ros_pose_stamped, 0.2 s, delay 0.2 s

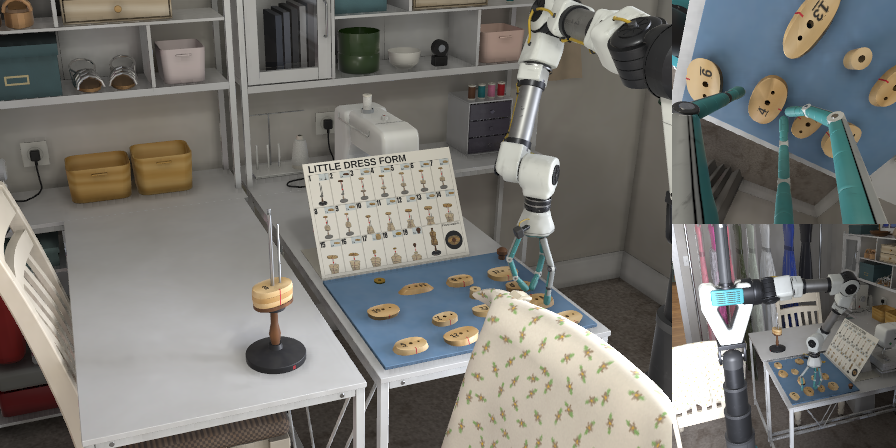R 50 -462 798, 0 0 -100, 0 -100 0, 47, tips 0 -72 199, 7 4 199, -8 4 199. Base. Camera 1037 1018 1698, -29 -87 -39, -95 32 -1
pose: {position: {x: 0.0497, y: -0.4619, z: 0.7980}, orientation: {x: -1.000, y: 0.000, z: -0.002, w: 0.002}}
gripper: {position: 0.0465}
thumb: {thumb_x: 0.0000, thumb_y: -0.0718, thumb_z: 0.1994}
index: {index_x: 0.0074, index_y: 0.0043, index_z: 0.1992}
middle: {middle_x: -0.0076, middle_y: 0.0041, middle_z: 0.1993}
base: {forward: 0.0000, left: 0.0000, turn_left: 0.000}

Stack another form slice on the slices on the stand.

pose: {position: {x: 0.0505, y: -0.4606, z: 0.7808}, orientation: {x: -1.000, y: 0.004, z: 0.001, w: 0.001}}
gripper: {position: 0.0467}
thumb: {thumb_x: 0.0000, thumb_y: -0.0711, thumb_z: 0.1990}
index: {index_x: 0.0073, index_y: 0.0044, index_z: 0.1989}
middle: {middle_x: -0.0077, middle_y: 0.0041, middle_z: 0.1993}
base: {forward: -0.0001, left: 0.0001, turn_left: 0.000}
